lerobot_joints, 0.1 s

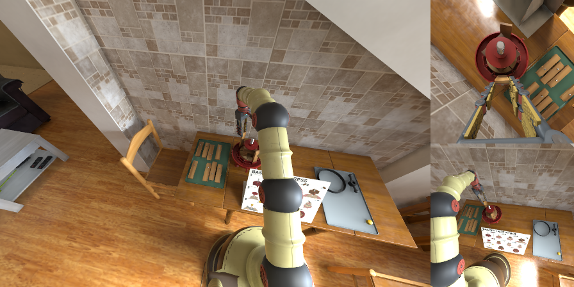R joints -8 56 -2 64 -6 70 -33, 767 74 982, -14 -13 -98, -69 72 0, 34. Torso joints 265. Base. Camera 57 200 1749, 61 5 -79, 9 -100 0
{"j1.pos": -7.9, "j2.pos": 55.7, "j3.pos": -1.7, "j4.pos": 64.2, "j5.pos": -6.4, "j6.pos": 70.3, "j7.pos": -33.1, "grip.pos": 26, "t1.pos": 264.6, "forward.pos": 0.0, "left.pos": 0.0, "turn_left.pos": 0.0}

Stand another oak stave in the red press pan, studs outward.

{"j1.pos": -4.7, "j2.pos": 59.5, "j3.pos": -2.9, "j4.pos": 58.4, "j5.pos": -3.5, "j6.pos": 74.5, "j7.pos": -17.7, "grip.pos": 19, "t1.pos": 264.6, "forward.pos": 0.0, "left.pos": 0.0, "turn_left.pos": 0.0}
